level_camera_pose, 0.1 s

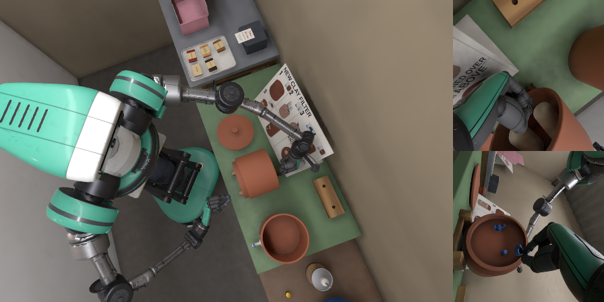R -86 1048 42, 93 8 36, -29 -48 83, 0, tips 16 40 124, 17 54 126, 6 45 63, -10 43 56, -22 42 51. L 133 1081 151, -77 48 -43, -53 -85 1, 0, tips 21 -44 80, 17 -48 125, 6 -43 74, -10 -40 66, -22 -39 60. Base. Camera 1191, -8 97 23, 100 9 0
R478762261593508536471452583000t500500500i500500500m500500500r500500500l500500500 L533770288423548457447415501000t500500500i500500500m500500500r500500500l500500500 B500500500

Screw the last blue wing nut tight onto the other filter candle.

R478764263594491533467454582000t502509497i502490496 Lm500500501l500501500
